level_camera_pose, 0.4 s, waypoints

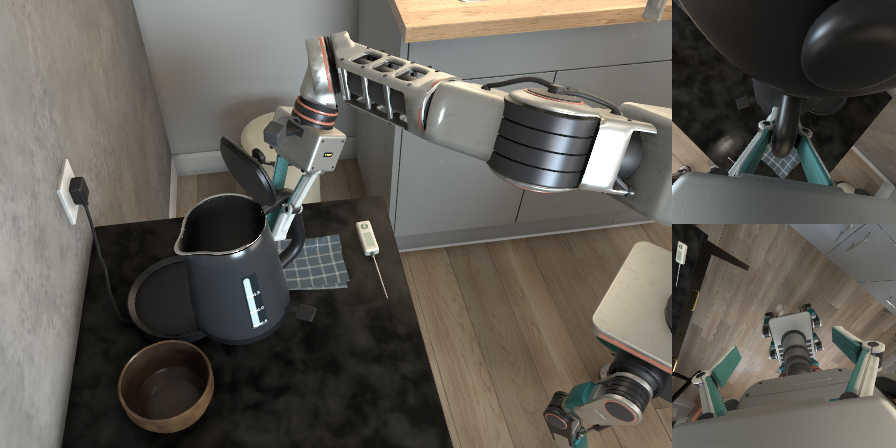R 511 507 958, 0 100 0, 60 0 80, 144. L -104 739 697, -35 87 -34, -67 2 74, 16. Camera 1690, -1 73 69, 100 1 0
R628627489500600500560500580144 L474685424465587466433502574016

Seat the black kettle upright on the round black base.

R628627490500600500560500580144 L458686426452586485474503597000
